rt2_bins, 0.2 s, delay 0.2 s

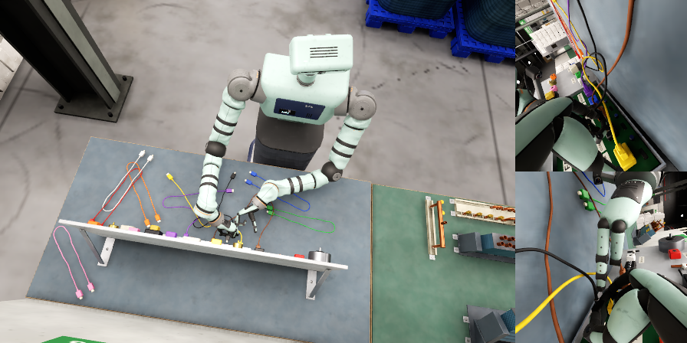R 607 -196 58, 50 0 -86, 0 100 0, 7, tips 15 25 90, 15 52 91, 6 38 51. L 567 -137 70, 94 8 -34, -9 100 0, 61, tips 13 11 103, 13 -89 104, 6 -36 62. Base. Camera 761 -122 1290, -36 0 -93, -15 99 6

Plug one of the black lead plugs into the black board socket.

0 134 128 128 128 123 128 255 128 128 128 128 128 128 128 128 128 128 128 128 128 128 128 64 128 128 128 128 128 128 128 128 128 128 128 128
